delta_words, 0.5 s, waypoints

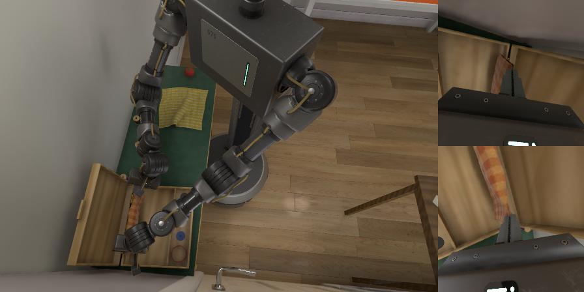R -300 1011 267, -50 83 -24, -86 -49 9, 2. L -309 1008 47, -45 88 -12, -89 -45 5, 2. Base. Camera 1155, 3 91 42, 100 -3 0

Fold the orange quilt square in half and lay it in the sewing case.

R right 53 down 65 near 4 tipaway 4 cw 1 tipright 4 open 3 L right 53 down 65 near 3 tipaway 2 cw 1 tipright 3 close 2 B500500500
